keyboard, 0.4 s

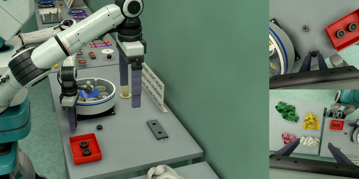R -14 463 855, 0 100 0, -27 0 96, 128. L -274 838 1227, 0 100 0, -5 0 -100, 25. Camera 866, 0 47 88, 100 0 0

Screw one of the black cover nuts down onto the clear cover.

L> a22 r69 w24 q25 x10
